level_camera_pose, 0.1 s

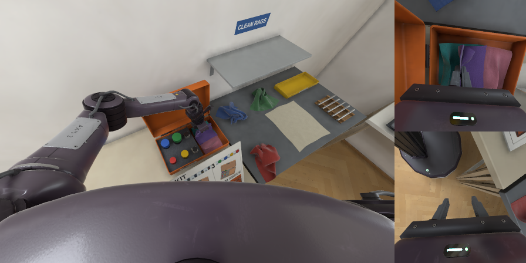R 335 738 -19, -15 97 20, 2 -20 98, 55. L 32 681 403, 23 97 10, 49 -3 -87, 3. Base. Head 0 60. Camera 728, 0 87 49, 100 0 0
R584684245485597520502480598055 L508670351523597510549497413003 B500500500 E500500

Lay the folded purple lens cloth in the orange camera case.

L508671351522597510548498412015
